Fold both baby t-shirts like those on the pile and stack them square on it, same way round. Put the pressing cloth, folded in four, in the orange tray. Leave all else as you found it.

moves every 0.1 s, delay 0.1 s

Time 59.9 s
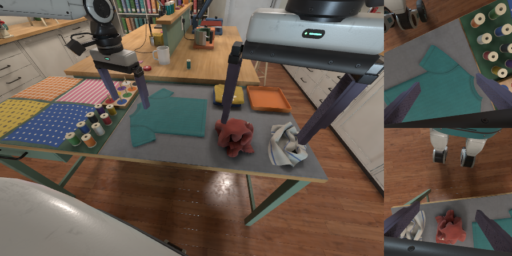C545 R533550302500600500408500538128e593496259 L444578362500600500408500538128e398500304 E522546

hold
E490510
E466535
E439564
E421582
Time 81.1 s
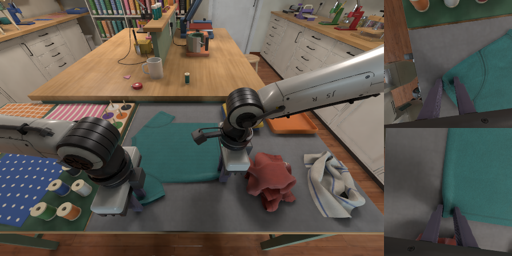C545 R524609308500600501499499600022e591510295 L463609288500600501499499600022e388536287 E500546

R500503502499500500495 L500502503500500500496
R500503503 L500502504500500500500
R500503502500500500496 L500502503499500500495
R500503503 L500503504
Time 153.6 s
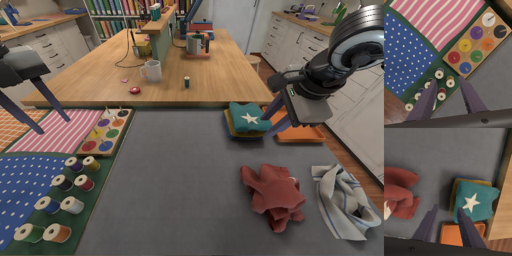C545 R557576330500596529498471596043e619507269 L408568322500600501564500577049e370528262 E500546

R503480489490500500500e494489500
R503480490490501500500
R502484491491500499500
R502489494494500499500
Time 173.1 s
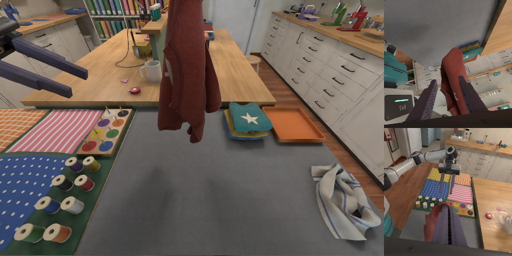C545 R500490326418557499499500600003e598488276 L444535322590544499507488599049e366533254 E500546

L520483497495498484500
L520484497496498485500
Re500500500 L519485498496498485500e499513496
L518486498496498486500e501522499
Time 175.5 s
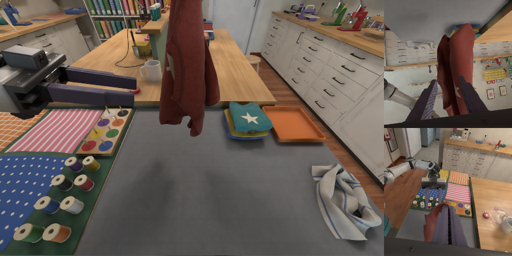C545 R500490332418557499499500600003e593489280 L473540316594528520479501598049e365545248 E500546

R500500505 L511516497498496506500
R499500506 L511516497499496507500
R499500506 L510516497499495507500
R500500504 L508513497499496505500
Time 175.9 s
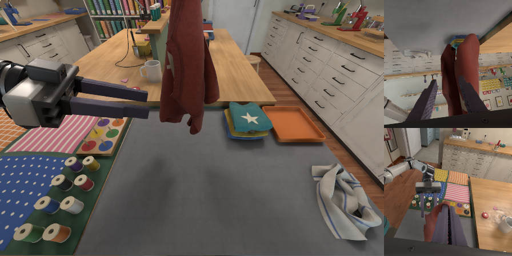C545 R500490334418557499499500600003e592489281 L478547315589538526472501596049e365545249 E500546

R501500503 L506508498499497504500
L503504499
R500500501
hold
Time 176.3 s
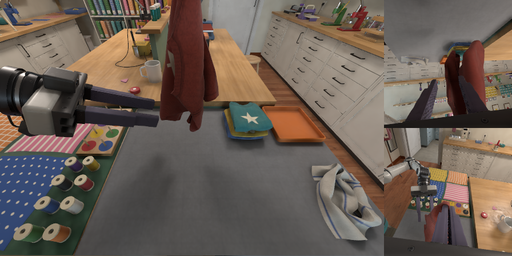C545 R500490336418557499499500600003e591489281 L480551314586543529468501595049e365545251 E500546

hold
hold
hold
hold
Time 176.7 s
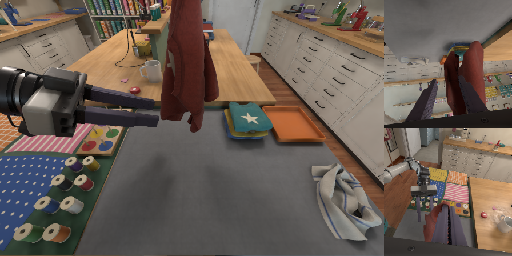C545 R500490336418557499499500600003e591489282 L480550314586543528468501595049e366545251 E500546

hold
hold
hold
hold
hold
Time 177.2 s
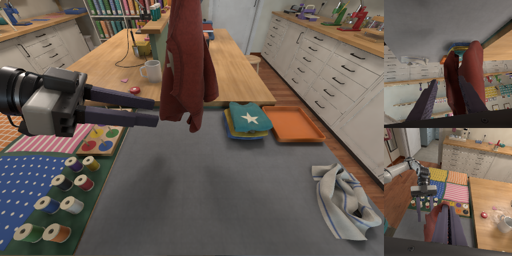C545 R500490336418557499499500600003e591489282 L480550314586542528468501595049e366545251 E500546

hold
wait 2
L504502501
L509504503
L514505504
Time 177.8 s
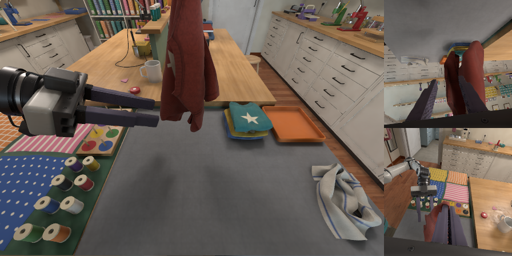C545 R500490336418557499499500600003e591489282 L481551315586542528468501595049e366546253 E500546

L517506505
L518506505501500500500
L518506505
L518506504e508503517
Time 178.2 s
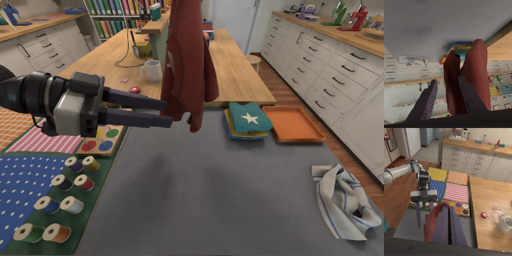C545 R500490336418558499499500600003e591489281 L488554317586542529468500595049e370549261 E500546

L517507505
L517506505
L518506505
L518506505
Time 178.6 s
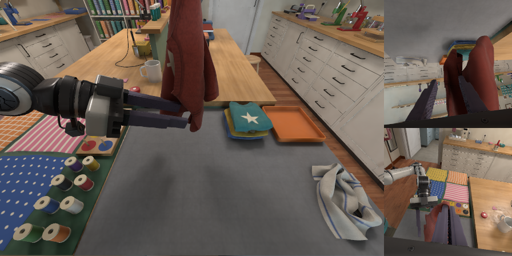C545 R500490336418557499499500600003e591489281 L496556319586542529468500595049e375551269 E500546

L517507505
L517507505
L517506505
L514504504
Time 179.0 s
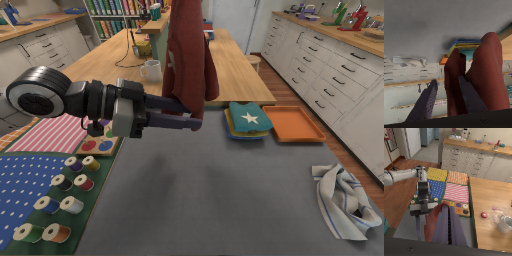C545 R500490336418558499499500600003e591489281 L504559321586542529468500595049e380554276 E500546

L510504503
L506502501
hold
hold
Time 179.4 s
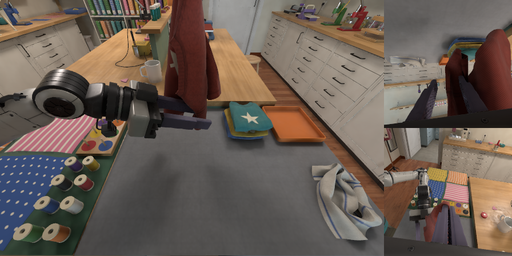C545 R500490336418557499499500600003e591489281 L508560322586542529468500595049e383554278 E500546

hold
hold
hold
hold
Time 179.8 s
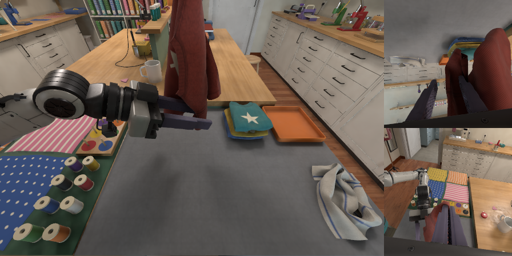C545 R500490336418557499499500600003e591489282 L508560322586542529468500595049e382554278 E500546

L500500500500500500486
hold
hold
hold
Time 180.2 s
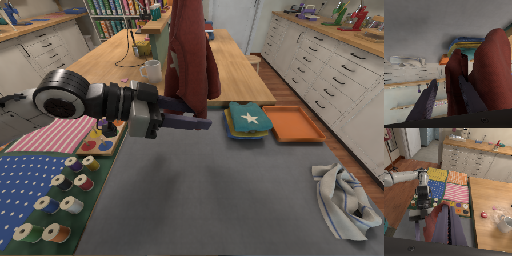C545 R500490336418557499499500600003e591489281 L508560322586542529468500595037e382554278 E500546

L500500500500500500485
hold
L500500500500500500490
L500500500500500500480
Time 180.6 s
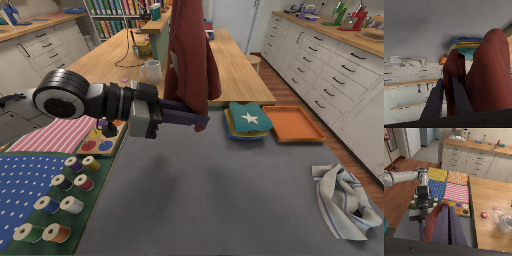C545 R500490336418557499499500600003e591489282 L508560322586542529468500595011e382554278 E500546

hold
hold
hold
hold
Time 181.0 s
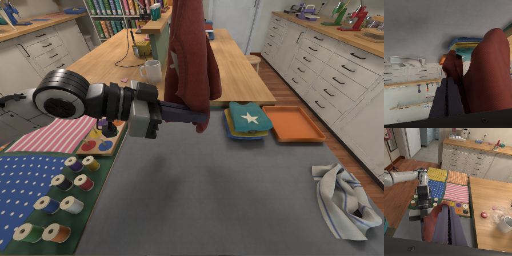C545 R500490336418557499499500600003e591489282 L508560322586542529468500595003e382554278 E500546

hold
hold
hold
hold
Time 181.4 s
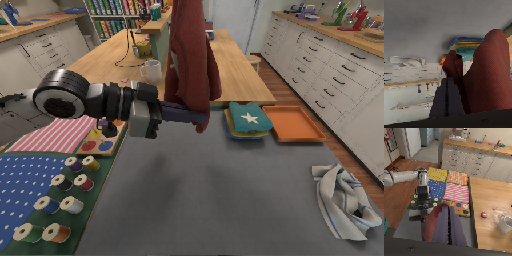C545 R500490336418557499499500600003e591489282 L508560322586542529468500595003e382554278 E500546

hold
R502499499499501500500 L497500501500501501500
R504498497499501499500 L494499502500502503500
R506498496500502498500 L491497503501502505500
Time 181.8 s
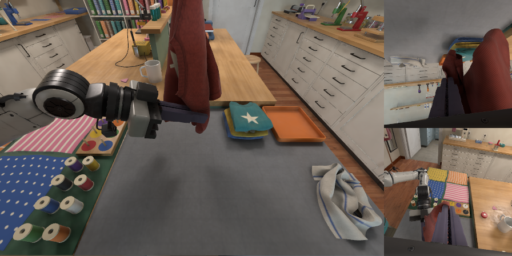C545 R501490335418558499500500600003e591489281 L507560323586543528469500595003e382554278 E500546

R507498496500502498500 L490497504501502507500
R508497495499502497500 L488496505500503508500
R509497494499503497500 L487496505500504508500
R510498493499503496500 L485495505501504509500
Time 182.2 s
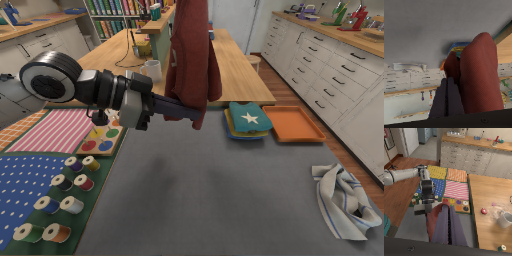C545 R504489333421561501503501600003e593487278 L502559324582552525473496596003e382549280 E500546

R511498492499503496500 L484493505501504510500
R511499492499503496500 L483492506501505511500
R511500492499503495500 L483492506501505511500
R510501493499503495500 L484492506500504511500
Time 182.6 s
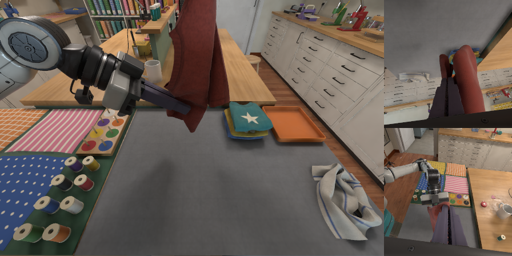C545 R509488330425565504507502600003e595485274 L495556327575563520481491598003e384544283 E500546

R509501493499503496500e504493490 L484492506500504511500
R510502492499503496500 L484491506501505511500
R510503492499503496500 L485490505501505511500
R509504493498503495500 L485490505501504511500
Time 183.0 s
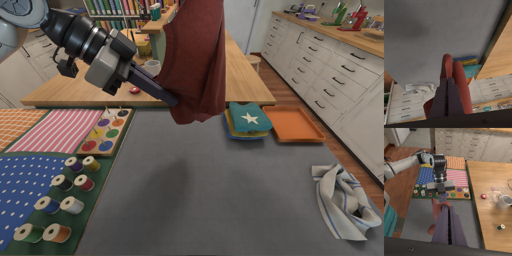C545 R513489327429570507512502599003e598483270 L488552329564575515490488599003e388537287 E500546

R509505493498503495500 L486490506500504511500
R508505493499503496500 L486490506500505510500
R508505493499503496500 L486490505501505510500
R508506493499504496500 L486490505501504511500
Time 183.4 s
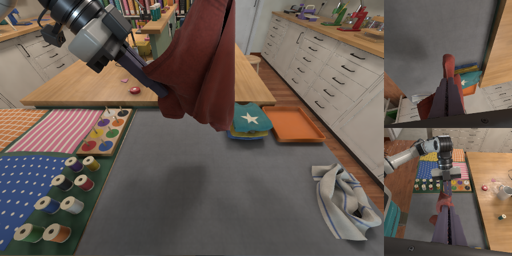C545 R517491323434575509517503599003e599482267 L482548332553584512499487599003e393530290 E500546

R507508493499503496500 L487490506501504511500e513479506
R507508493499503496500 L488489505501505511500
R507509493499503495500 L488489505501505511500
R507509493499503495500 L488489505501504511500
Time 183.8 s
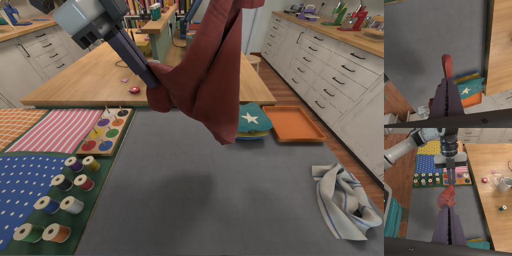C545 R520494320440579511522504597003e601481264 L476542334539592509508486599003e398521293 E500546

R506510494499503496500 L488489505501504511500e512478501
R505511494499503496500 L489488505501505510500e510475498
R505511494499504496500 L489488504501505510500e511474497
R505511494499504496500 L489488504501504511500e513475497
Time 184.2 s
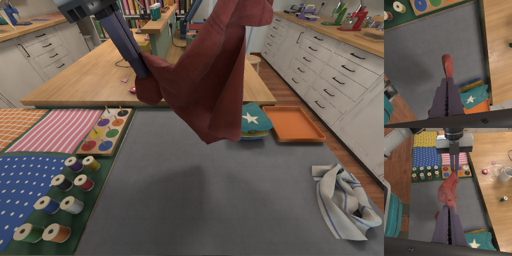C545 R522499318446583512527503596003e603481261 L471538336525597508517487598003e404511292 E500546

R505512494499503495500 L490488504501504511500e514475496
R504513494499503495500 L491488504501505511500e515475495
R503514494499503496500 L491488504501505511500e515476494
R502515495499503496500 L491487504501505510500e516477494
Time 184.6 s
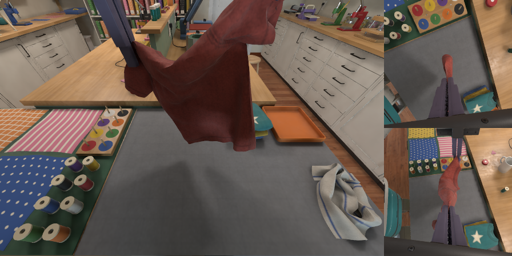C545 R524505315452587514532503595003e605481259 L466532338509599508526490596003e410500290 E500546

R502515495499503496500e504504501 L492487504501505510500e517479494
R501515495499503496500e504504502 L492487503501504511500e518480494
R502515495499503496500 L493487503501504511500e518481493
R501515495499503496500 L495488503501504510500e518483494
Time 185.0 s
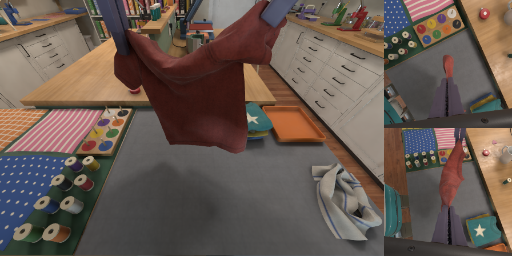C545 R525512313458590514536502593003e606482259 L463526339493599509534494594003e418492288 E500546

R500514496499503496500 L495489502501504509500e517485493
R499512497499503497500 L496490502501504508500e515486493
R499510498500502498500e501503504 L497491502500503506500e514488493
R500508498500501498500e502505506 L498493501500502505500e511490494
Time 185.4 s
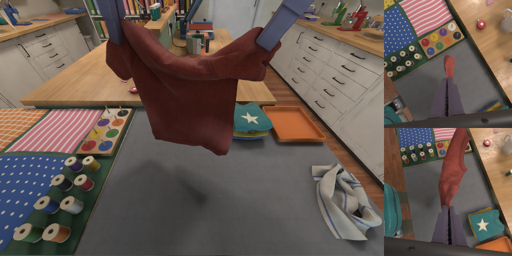C545 R525517311463592515540501591003e606482259 L461522340481598511540498592003e425485285 E500546

R500507499499501498500e501504505 L498495501501502504500e508493495
Re500502503 L499497501e504496497
R499501499
L500500500
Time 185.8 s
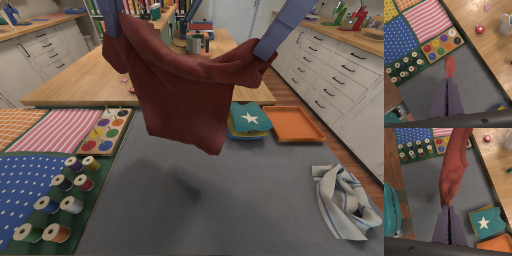C545 R525520311466593515541501591003e606483261 L460520341477597512541499591003e427483283 E500546

L500500500499500500500
hold
hold
hold
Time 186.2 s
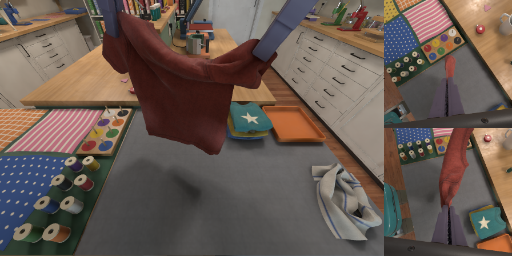C545 R525520311466593515541501591003e606483260 L460520341477597511541500591003e427483284 E500546

hold
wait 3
R502500499501500501500
R504500498501500502500
R506500498501501502500
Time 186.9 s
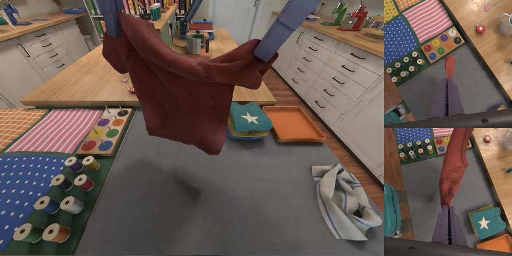C545 R526520310464592516541500591003e608484260 L460520341477597511541500591003e427484284 E500546

R506500498501501502500
R506500497502500503500
R506500497502500503500
R507500497501500503500
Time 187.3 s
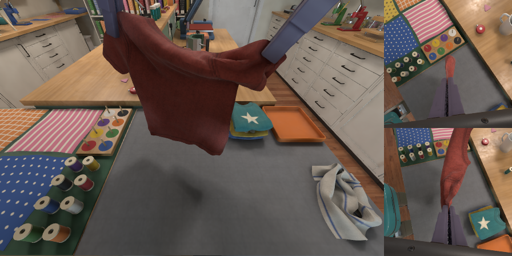C545 R528520309461590518542500591003e612487257 L460520341477597511541500591003e427484284 E500546

R506500497501500502500
R505500497501500502500
R505499498501500502500
hold
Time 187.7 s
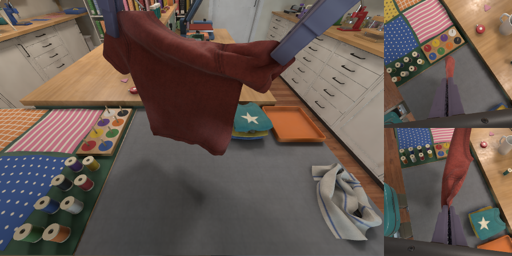C545 R531520308457588519541500591003e616490255 L460520341477597511541500591003e427484284 E500546

hold
hold
hold
hold
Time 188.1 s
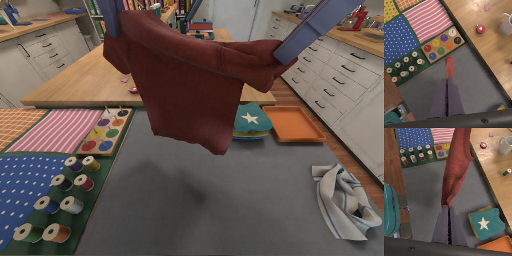C545 R531520308457588519541500591003e616490255 L460520341477597511541500591003e427484284 E500546

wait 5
B496500500
B483500500
B469500500
B463500500
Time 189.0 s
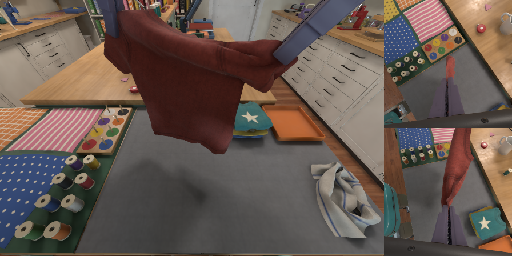C546 R531520308457588519541501591003e616490252 L460520340477597510541500591003e428483281 E500546

L500498497 B469500500
B484500500
hold
hold
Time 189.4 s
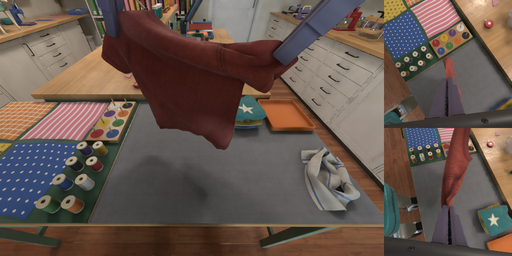C545 R531519308457588520541499591003e616490256 L460519340477597512542499591003e427484284 E500546

hold
hold
hold
hold
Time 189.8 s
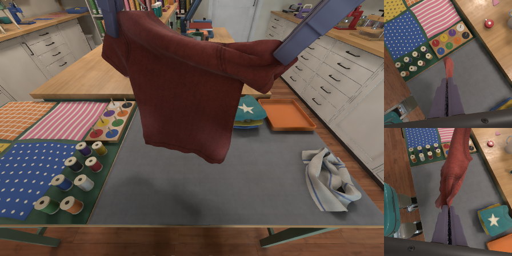C545 R531520308457588519541500591003e616490255 L460520340477597511541500591003e427483284 E500546

hold
hold
R497500498499501500500 L499501502500502500500
R494501497497503500500 L497501504500503500500e500498498
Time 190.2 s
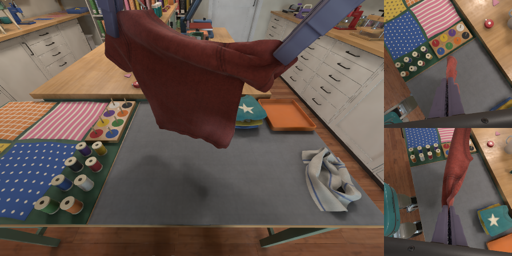C545 R531520308457588519542500591003e616490255 L460520340477597511542500591003e427484284 E500546

R490502495496504500500 L495502506500504501500e500497497
R488502494496505501500 L495501507500506501500e500498498
R486502493495506501500 L495502509501507501500e499499499
R484503492494506501500e491495507 L494503511501508501500e498499498
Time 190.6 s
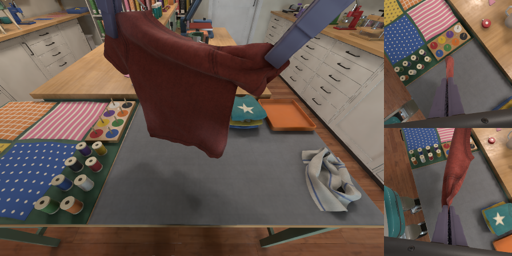C545 R526520305458589517547506588003e613487256 L458520343477596513548500587003e427483283 E500546

R481503491493507501500e491496511 L493503512500509501500e499498498
R479503491493507501500 L493503512500509501500e498500500
R479503491493507501500 L494503512501509501500e497502502
R479503491493508501500 L493503512501509501500
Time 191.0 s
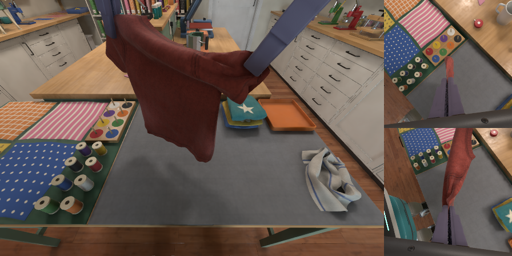C545 R518522302458590512556515581003e608484260 L455522348477596516559501580003e426483283 E500546

R478503492493508501500 L494503511501509501500
R478503492492508502500 L495503511500510501500
R478503492492508502500 L495503511500510501500
R478504492493507501500 L495503511501509501500
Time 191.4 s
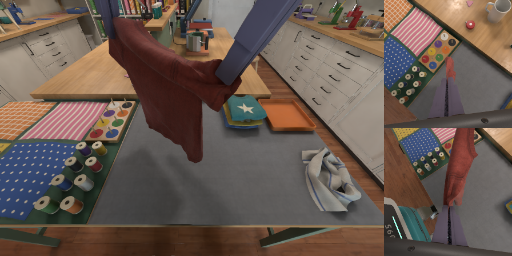C545 R508523298458590507565525572003e601480262 L453523353478596520570501571003e425485284 E500546

R477503493493507501500 L495503510501509501500
R476503493493508501500 L496503509500509501500
R476503493493508501500 L497504509500509501500
R476503493492508502500 L497504509501510501500
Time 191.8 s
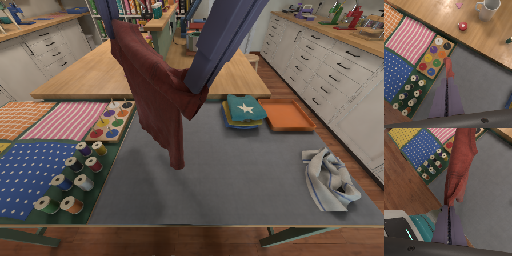C545 R498525295458591502573532561003e593477264 L451525358480595523580502561003e423487285 E500546

R476503494492508502500e482493503 L496503509501510501500
R476503495493507501500 L497503508500509501500
R476503495493507501500 L497503508500509501500
R475503495493508501500 L498503508501509502500e498500500
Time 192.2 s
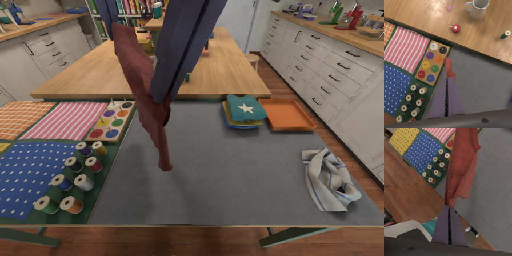C545 R487526292456590497578540548003e585474266 L450526361482595526587503549003e421488286 E500546

R475503496493508501500 L498503507501509501500e497499500
R475503496493507502500 L498503506500509501500
R475503496493507502500 L498503506500510501500
R474503497493508501500 L499503507501510501500
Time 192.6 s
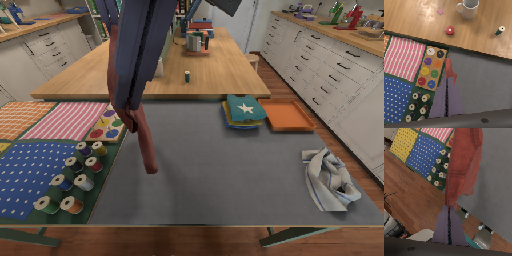C545 R476528290454588492582546534003e576472269 L449528365484594529593505536003e420489286 E500546

R474503497493508501500 L499503505501509501500
R474503498492508502500 L498503505500509501500
R474503499492508502500 L499503505500509501500
R474503499493508501500 L499503504500509501500
